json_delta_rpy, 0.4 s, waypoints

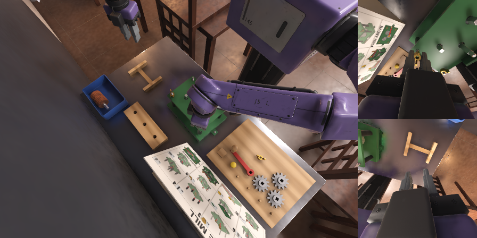R 495 -278 261, 0 1 -100, 54 -84 -1, 28. L 480 113 158, 0 0 -100, -84 -55 0, 17. Base. Camera 633 249 736, -16 -32 -93, -80 59 -6

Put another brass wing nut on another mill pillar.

{"right": {"position": {"x": 0.3, "y": 0.2, "z": -0.2}}, "left": {"position": {"x": 0.1, "y": -0.1, "z": -10.3}, "rotation": {"roll": -0.3, "pitch": -0.2, "yaw": -0.5}, "grip": 0.00}, "base": {"forward": 0.1, "left": -0.1, "turn_left": 0.0}}
